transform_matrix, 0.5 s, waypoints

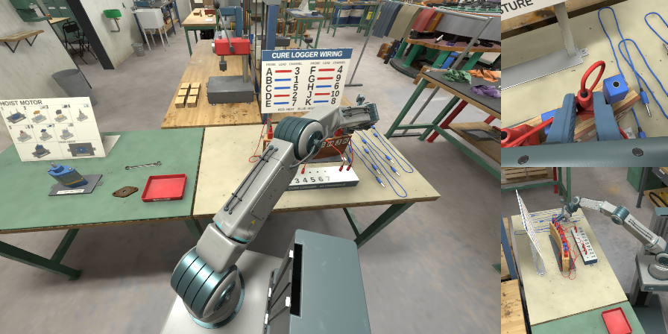R -310 -720 186, 4 -72 -70, -100 -4 -1, 18. Base. Head -77 47. Camera -59 72 680, 15 -66 -73, -97 -22 0
matrix: 0.019 -0.999 0.040 -0.310 -0.698 -0.042 -0.715 -0.720 0.716 -0.014 -0.698 0.186; gripper: 0.018
base: 0.000 0.000 0.000
head: -1.344 0.821

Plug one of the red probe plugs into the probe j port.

matrix: 0.022 -0.999 0.040 -0.309 -0.703 -0.044 -0.710 -0.735 0.711 -0.013 -0.703 0.182
